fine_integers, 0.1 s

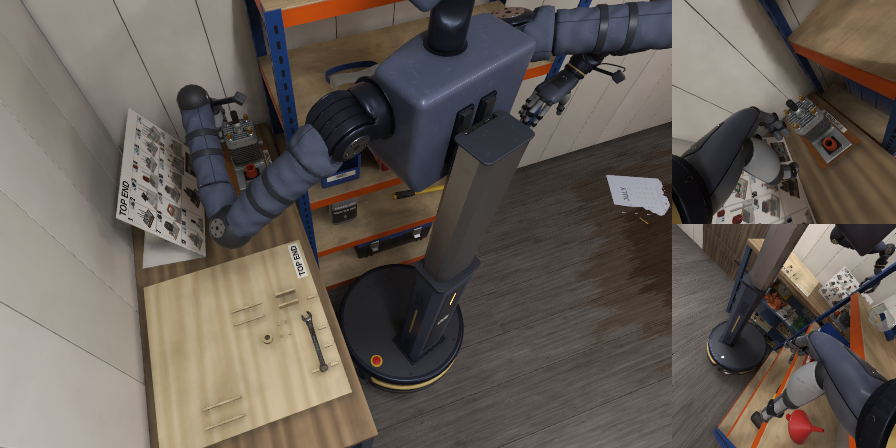R 17 -467 242, 0 0 -100, 13 99 0, 96, tips 15 -12 123, 21 106 124, 4 106 125, -13 107 122, -28 104 102. L 504 334 294, 0 1 -100, -90 43 1, 44, tips 15 -17 124, 24 -76 125, 7 -77 125, -10 -40 66, -21 -39 59. Base. Camera -417 558 1135, 47 -30 -83, -58 -81 -4
1656,-46679,24210,-2069,-31329,-58,9600,1497,-1198,12309,2110,10568,12423,397,10621,12529,-1253,10671,12162,-2811,10439,10221,50362,33444,29419,16719,-26588,-122,4409,1516,-1745,12434,2391,-7618,12539,654,-7689,12540,-973,-4026,6595,-2141,-3877,5933,0,0,0

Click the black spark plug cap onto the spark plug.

1670,-46657,24218,-2069,-31327,-52,9600,1493,-1193,12310,2112,10562,12425,393,10616,12531,-1256,10666,12164,-2812,10435,10223,49831,33857,29374,16594,-26550,-222,4406,1513,-1759,12433,2468,-7650,12537,657,-7684,12544,-976,-4038,6597,-2116,-3870,5905,0,3,1
